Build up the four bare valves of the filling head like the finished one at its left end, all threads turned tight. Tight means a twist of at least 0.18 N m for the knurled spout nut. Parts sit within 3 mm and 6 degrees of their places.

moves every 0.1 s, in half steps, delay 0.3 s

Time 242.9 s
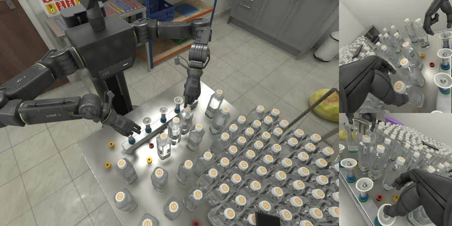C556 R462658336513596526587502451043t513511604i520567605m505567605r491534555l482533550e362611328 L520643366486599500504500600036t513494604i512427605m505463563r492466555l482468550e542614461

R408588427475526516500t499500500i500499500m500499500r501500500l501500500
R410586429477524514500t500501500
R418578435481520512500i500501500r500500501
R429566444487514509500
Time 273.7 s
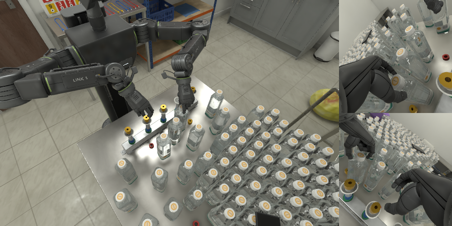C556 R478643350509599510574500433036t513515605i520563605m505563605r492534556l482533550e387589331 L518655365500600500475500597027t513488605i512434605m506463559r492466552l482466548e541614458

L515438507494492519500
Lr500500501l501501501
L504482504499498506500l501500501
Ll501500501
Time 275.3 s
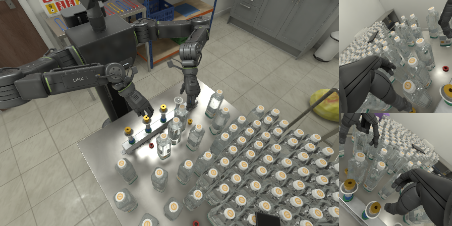C556 R478643350509599510574500433036t513515605i520563605m505563605r492534556l482533550e387589331 L520643366486599496470500595075t513507604i518414605m504425605r492466556l482467550e541612461

Lm500499500
hold
hold
hold
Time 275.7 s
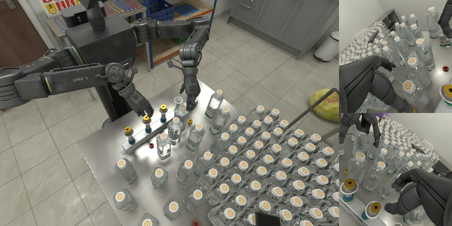C556 R478643350509599510574500433036t513515605i520563605m505563605r492534556l482533550e387589331 L520643366486599496470500595081t513510603i520411604m505411605r492466556l482468550e541612461

L515524509500504500500t500490501i500507501m500505500
L533552515500508500500t500484501i500513501m500511500
L552586524500522500500t500483501i500514500m500512500e505538538
L560606527500534500500t500486501i500512500m500512500
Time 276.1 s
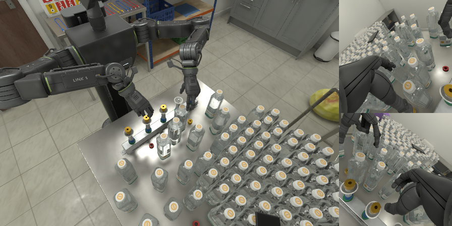C556 R478643350509599510574500433036t513515605i520563605m505563605r492534556l482533550e387589331 L520643366486599496470500595081t513510603i520411604m505410605r492466556l482468550e541612461

L559618529500546498500t500493500i500512500m500512500
L552624526498552498500t500495500i500506500m500512500
L538628521498552498500t500496500i500505500m500505500
L525628516498548498500i500503500m500505500
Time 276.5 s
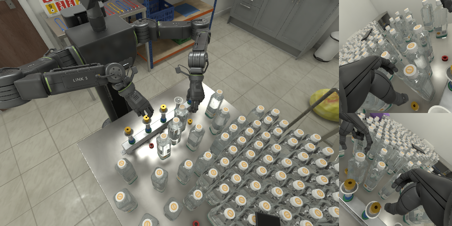C556 R478643350509599510574500433036t513515605i520563605m505563605r492534556l482533550e387589331 L528656369486599498482499598053t513491605i520428605m505425605r492466556l482468550e542617466

L511616511500536498500t500497500m500502500
L501598508500524498500t501487498i500508499m500507499r500500498l500499498
L496564504t500498500i500501500m500501500r499500500l500499500e497522490
Lt500502500i500499500r500500501
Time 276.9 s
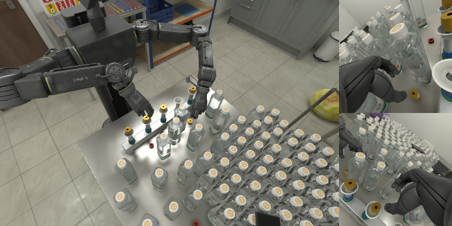C556 R478643350509599510574500433036t513515605i520563605m505563605r492534556l482533550e387589331 L535677372486599501511500599040t513487605i520435605m505434605r492466556l482468550e542627469

L496510500500502500500r500500501l500500501
hold
hold
L498498502
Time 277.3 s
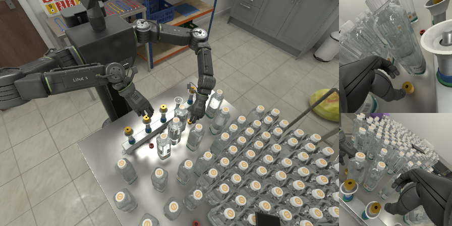C556 R478643350509599510574500433036t513515605i520563605m505563605r492534556l482533550e387589331 L535687373487599502518500598035t513484604i520437605m505436605r491466556l482467550e542632468

L498506502
L496524502
L494540502
L492548503
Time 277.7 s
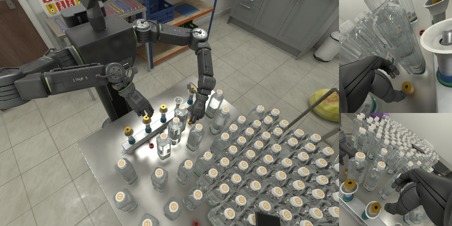C556 R478643350509599510574500433036t513515605i520563605m505563605r492534556l482533550e387589331 L535688373486599503519500598038t513486604i520436605m505436605r492466556l482467550e542632467

L492544503
L492536503
L494526502t500495500i500505500m500505500
L496516502
